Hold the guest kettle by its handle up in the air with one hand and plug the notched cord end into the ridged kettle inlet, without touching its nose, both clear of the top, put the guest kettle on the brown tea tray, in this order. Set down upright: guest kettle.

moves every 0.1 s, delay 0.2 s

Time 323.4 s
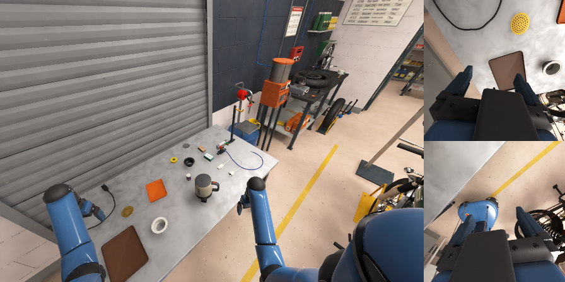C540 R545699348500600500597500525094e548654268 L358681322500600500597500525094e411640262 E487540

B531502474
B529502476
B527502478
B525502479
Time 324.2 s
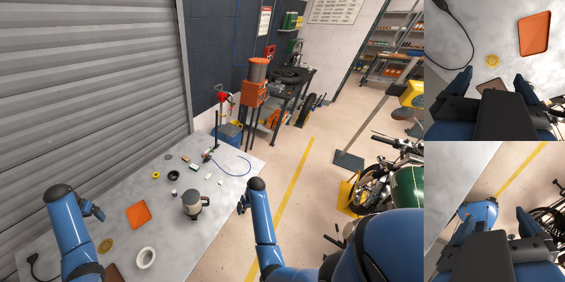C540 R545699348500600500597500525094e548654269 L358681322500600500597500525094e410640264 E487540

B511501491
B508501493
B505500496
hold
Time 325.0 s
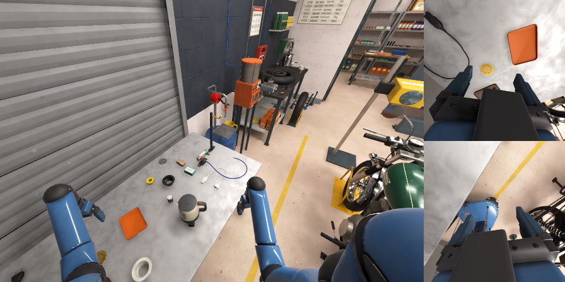C540 R545699348500600500597500525094e548654269 L358681322500600500597500525094e410640264 E487540

E561516
E594524
E620531
E633534
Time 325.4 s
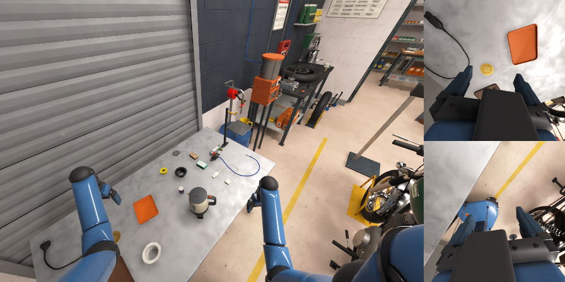C543 R563698340500600500600500510094e554653261 L375680344500600500600500510094e417639278 E496542

E633534
E619531
E592524
E556515
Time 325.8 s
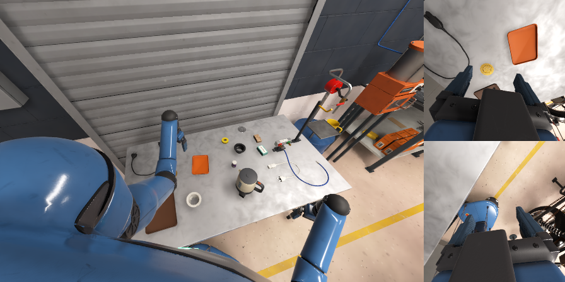C551 R613695290500600500589500455094e563650230 L456677396500600500589500454094e457636318 E528551

hold
hold
hold
hold
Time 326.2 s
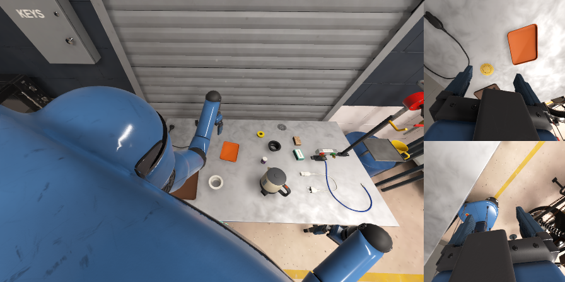C555 R624694261500600500575500434094e560649215 L498676402500600500575500434094e480635327 E543554

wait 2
R499497504501497500468 L497500504500505501460
R497494508503494500500 L494499508501510503460
R496493510504492500500 L492498511501513504460
R495492511505491499500 L491499513501516505500
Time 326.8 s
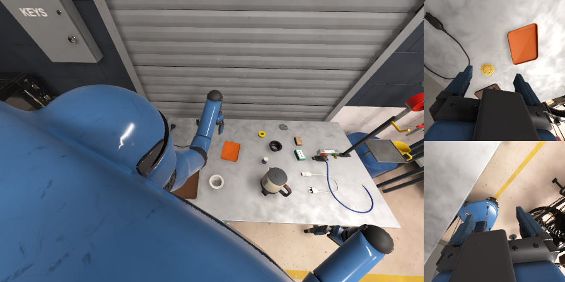C555 R624693261500600500576501435094e560649215 L499676403499600500572500431094e480634327 E543554

R495491513505490499500 L490499514502518505461
R495491514505490500500 L490498514502518505500
R494490514506490500500 L490499514502517505500
R494490514506489500500 L490498515502517505500
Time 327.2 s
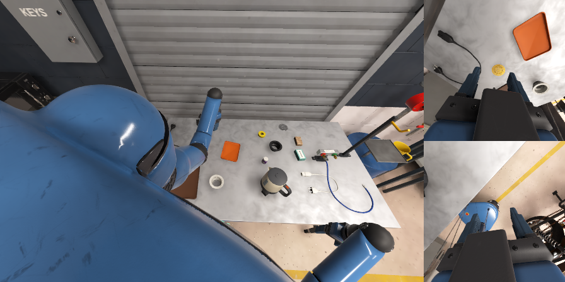C555 R622690266500600507584504446062e560649215 L495675409493600503554506416056e481632331 E543554

R494490514506489500500 L490498515501517505500
R495490514505489499500 L491499515502518505500
R495490514505489499500 L491499514502518505500
R494489514506489500500 L491498514502517505500
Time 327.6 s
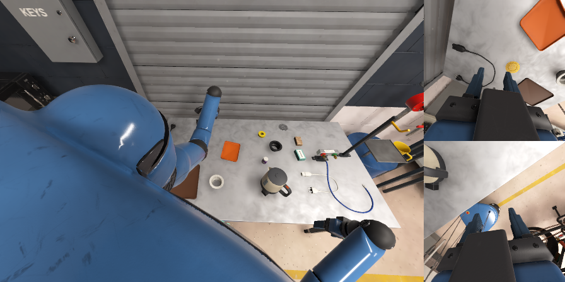C555 R619686273498599516592508461062e560649215 L490675415487599508529511405046e481630334 E543554

R494489514506489500500 L491498515502517505500
R494490514506489500500 L491498515502518505500
R494490514506489500500 L491498515501518505500
R494489514506489499500 L491498515502517505500
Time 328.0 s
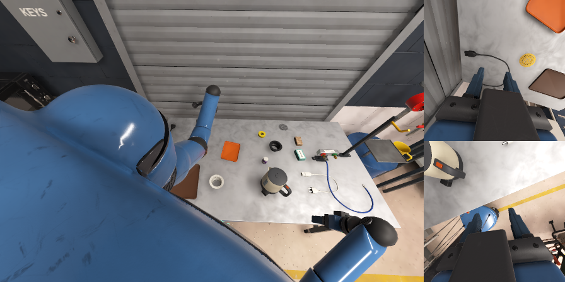C555 R617681279495597524597510478062e561649216 L486674422482597514501515401046e480628336 E543554

R494489514505489499500 L490498515502517505500
R494490514505489500500 L491499514501517505500
R494490514506489500500 L492498515502518504500
R494490514506490500500 L492498515502518504500
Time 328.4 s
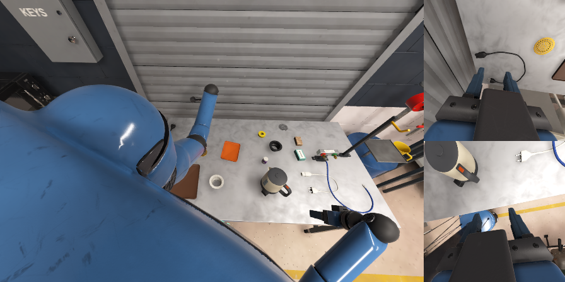C555 R614676285491595531599510496062e562648218 L482674428479595522473516405046e479627338 E543554

R494490514506490500500 L491498514502517505500
R493490513506489500500 L491498515502517505500
R494489513505489499500 L492498515502517505500
R494489514505489499500 L492498515502518505500
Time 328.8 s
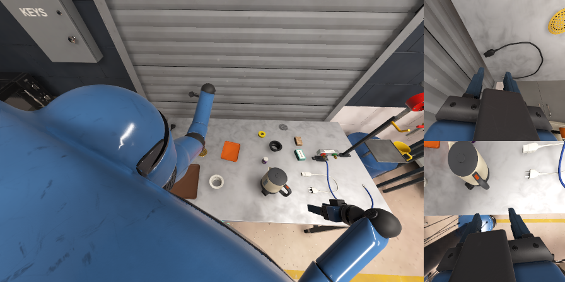C555 R611672291486592537599510513062e564647220 L478673435479593529447515416046e477626339 E543554

R493490514506489500500 L492499514502518505500
R493490513506489500500 L492499514501517505500
R494489513506489499500 L492498514501517505500
R494489513505490500500 L492497515502518504500
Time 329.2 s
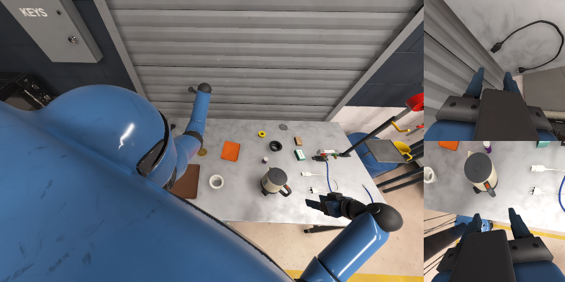C555 R608668297479589542595508531062e566647223 L474673442481591537425511435046e475624341 E543554

R494490512505490500500 L492498515502518504500
R495491511505491499500 L492498514502517505500
R495493509504492500500 L493498513502515504500
R496493508504493500500 L494498511502513504500
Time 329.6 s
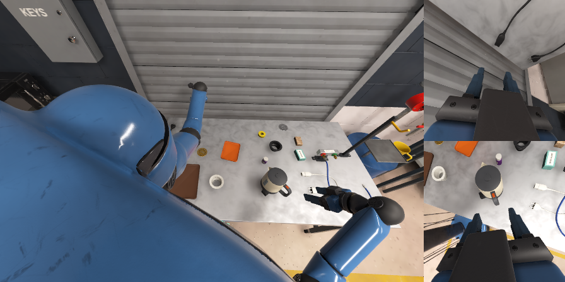C555 R605663303473585545589504546062e569645226 L471672448486589543410506458046e473622343 E543554

R496494507503494500500 L495499508501511503500
R497496505502496500500 L496499506500508502500
R499497503 L498499504501504501500
R500498501501499500500
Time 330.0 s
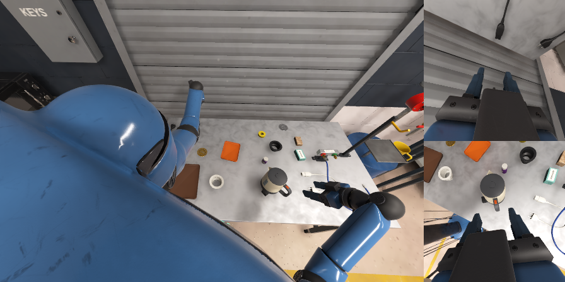C555 R603660307468583546583501556062e570644228 L468672453490588547403501477046e470620345 E543554

L500500499500500500500
R500500499
hold
hold
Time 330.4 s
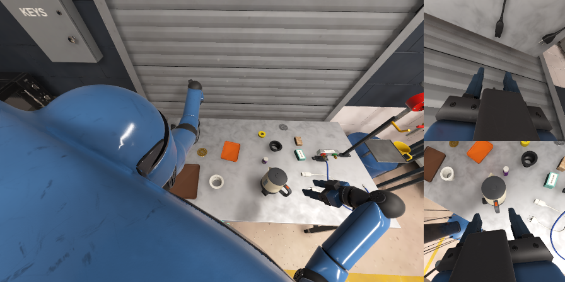C555 R603659308467582547581500558062e571644229 L467671454491587548402500481046e470619346 E543554

R500501500 L500501500
R500506500e500506500 L500506500e500506500
R500513500e500513500 L500512500e500514500
R500518500e500519500 L500518499e500519500
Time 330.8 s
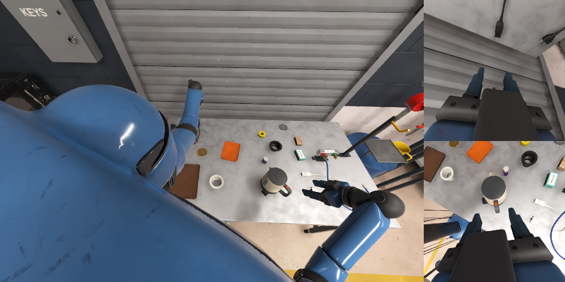C555 R603660308467582547582500558062e571644229 L467672454491587548402500481046e470619346 E543554

R500522500e499520499 L500522500e500520500
R500524500e499521499 L500524500e500520500
R500523500e499521499 L500523500e500520500
R500521499e499521500 L500521500e500520500
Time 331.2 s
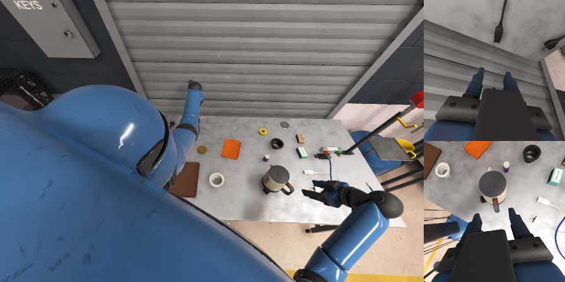C555 R603661308467582547582500558062e570643228 L467673454491587548402500481046e470618346 E543554

R500520499e500520500 L500519500e500520500
R500520500e500520500 L500519500e500520500
R500520500e500520500 L500519500e500520500
R500519500e500520500 L500519499e500521500
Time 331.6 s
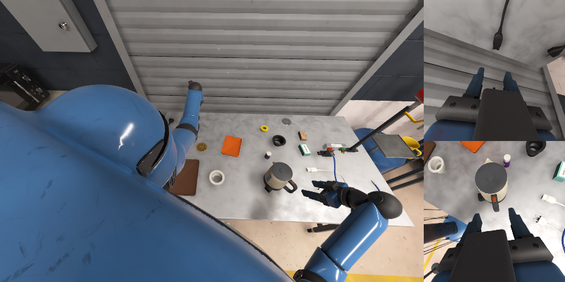C555 R603661308467582547582500558062e570643228 L467673454491587548402500481046e470618346 E543554

R500518500e500520500 L500519500e500520500
R500519500e500520500 L500519500e500520500
R500520499e500520500 L500519500e500520500
R500519499e500520500 L500519499e500520500
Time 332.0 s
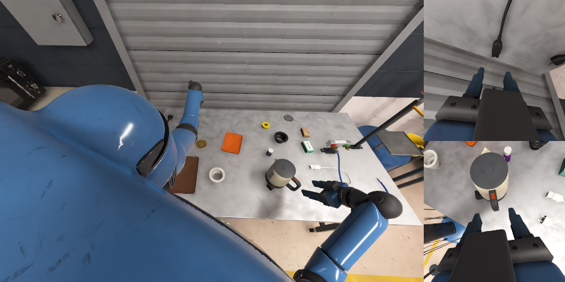C555 R603661308467582547582500558062e570643228 L467673454491587548402500481046e470618346 E543554

R500518500e500520500 L500518499e500520500
R500514500e501519502 L500514500e500520500
R499508500e501514502 L500508500e500515500
hold
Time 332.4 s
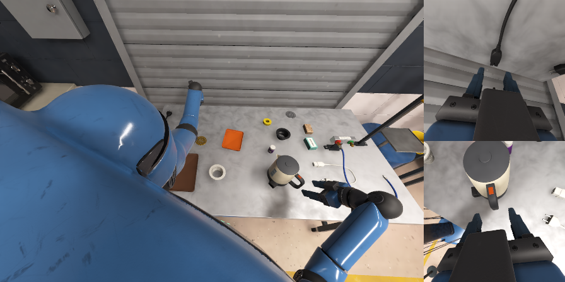C555 R603661308467582547582500558062e570644228 L467673454491587548402500481046e470619346 E543554

hold
hold
hold
L500501500
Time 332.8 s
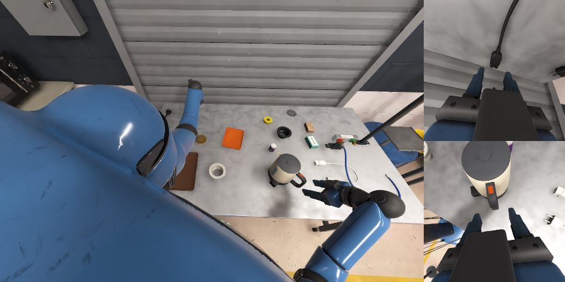C555 R603659308467582547582500558062e571644229 L467671454491587548402500481046e470619346 E543554

R499504502 L500503500501500500500
R496511506 L500509500504500501500
R492518511 L500514499506500501500
R490522514 L499515499507500501500
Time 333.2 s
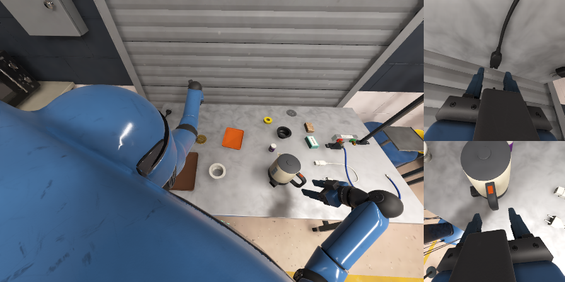C555 R602661309467582547582500558062e570644229 L467672454490586549402500481046e470620346 E543554

R490523514 L499514500507500501500
R491522513 L500514499507500501500
R492518511 L500512499506500501500
R494514509 L500510499505500501500
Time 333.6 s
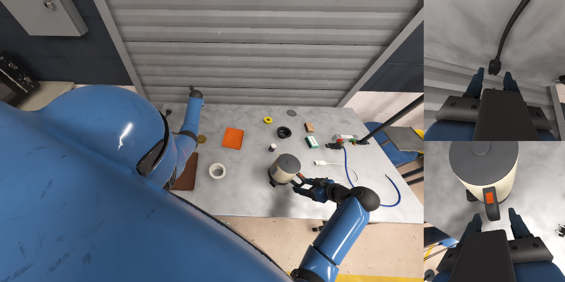C555 R598670315467582547581500558062e568645229 L467679454489581558402500481046e470625341 E543554

R496509506 L500507499504500501500
R498504503 L500504499
hold
hold
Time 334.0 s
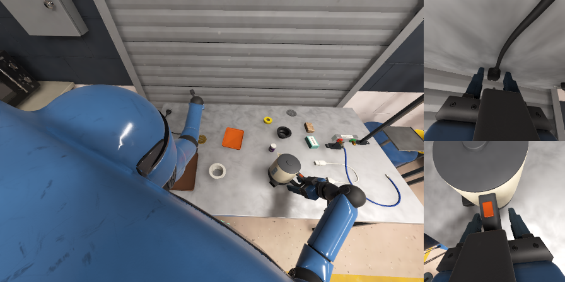C555 R596676318467582547582500558062e567645229 L467683454488577563402500481046e471628337 E543554

R500500499500500500460 L499499500500500500460
R500500499500500500460 L499499500500500500460
R500499500500500500460 L500500500500500500460
L500500500
R500500500500500500460 L500500500500500500462
R500500500500500500460
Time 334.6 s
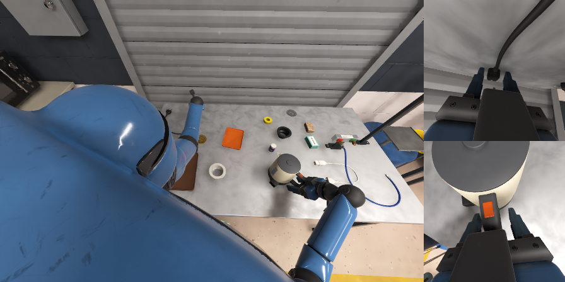C555 R596676318467582547582500558059e566645229 L467683454488576563402500481038e471628337 E543554

R500500500500500500470
hold
hold
hold
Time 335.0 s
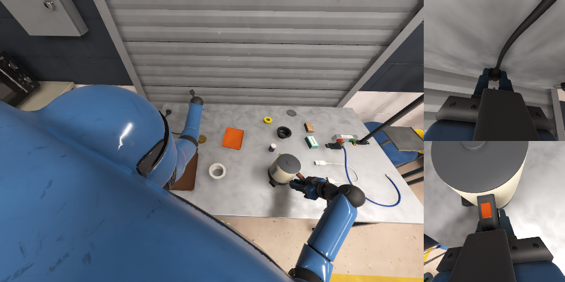C555 R596676318467582547582500558025e566645229 L467683454488576563402500481026e471628337 E543554

R500491500 L500489500495500499500
R500482500 L500479500489500498500
R500474501 L499471500486500497500
R499472499 L499470499485500497500
R499473499 L500471500486500498500
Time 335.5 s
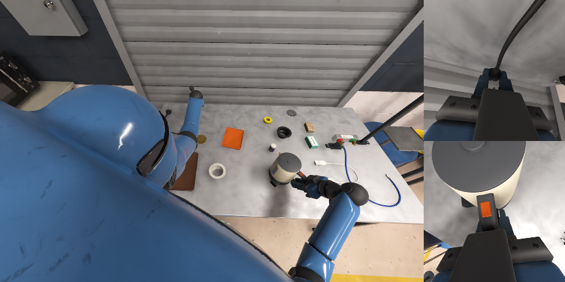C555 R596671318468583546582500558024e567645230 L467677454489583555402500481026e470625340 E543554

R500477500 L500475499487500498500
R500487500 L500485499
R500495500
hold
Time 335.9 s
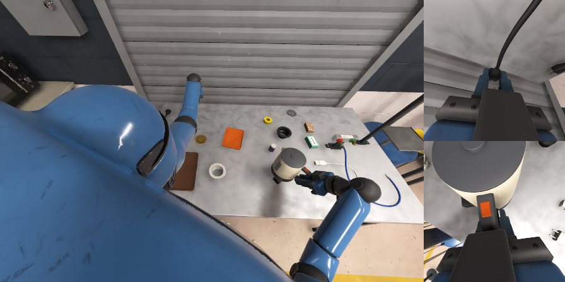C555 R596662318467583546582500558025e569643233 L467666454492592539402500481026e470613351 E543554

L500499500500500500500
hold
hold
R497494506502501501500 L504501497499498496500
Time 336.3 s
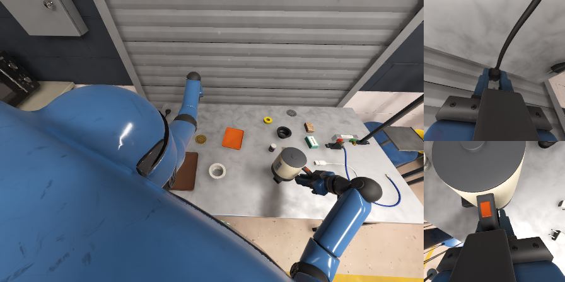C555 R596661318467582546582500558025e569643233 L467665454493593537402500481026e469612352 E543554

R495489513502502501500 L509503494498496491500
R494487517501503501500 L513504492497494487500
R493486518501503501500 L516504492496493484500
R492484520502503501500 L517504492496493484500
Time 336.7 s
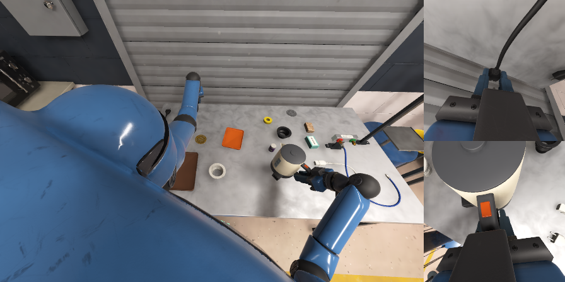C555 R594658322468582547583500556025e569643234 L470666452500594535403509477026e469612352 E543554

R491482523502503501500 L518503491496493484500
R491482523501504501500 L518501490496493483500
R490481524501504501500 L518500491496493483500
R489481524502504501500 L517499491495493484500
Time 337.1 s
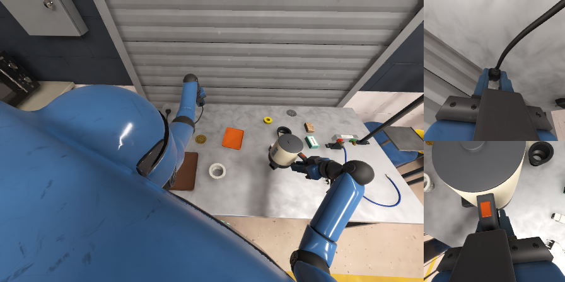C555 R590652332470582549586500552025e570640241 L478668449519593531411530465026e467614351 E543554

R489481523502504501500 L517497491495493484500
R488482522501503501500 L517495491494493484500
R487481522501503501500 L516494491494494484500
R487481522502504501500 L516493491494494483500
